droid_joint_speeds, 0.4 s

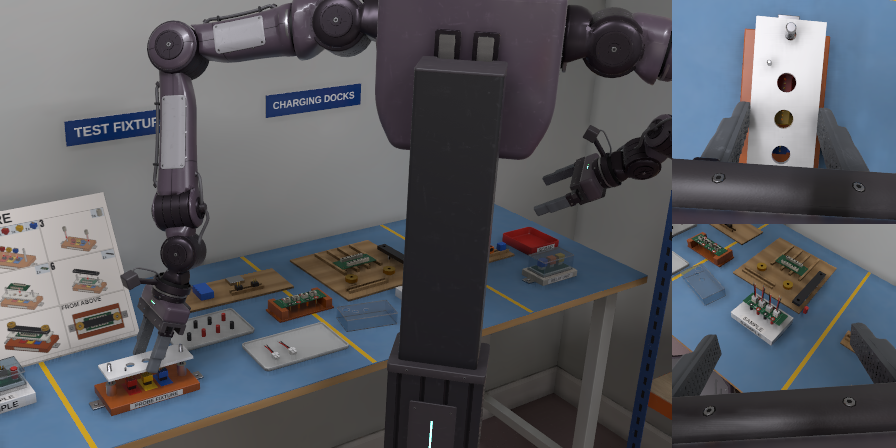R joints 1 82 -43 120 -20 21 -158, 347 -154 280, 21 83 -52, 97 -10 22, 110. L joints -18 81 -97 93 9 -27 47, -151 524 70, -27 27 -92, 70 71 0, 55. Torso joints 930. Base. Camera -1461 -111 922, 90 20 -38, 23 -97 2

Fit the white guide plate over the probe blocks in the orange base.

[0.00, 0.01, 0.00, 0.01, 0.00, 0.00, 0.01, 0.00, 0.23, -0.11, -0.23, -0.12, -0.02, 0.01, 0.07, 0.58, -0.002, 0.000, 0.000, 0.000]
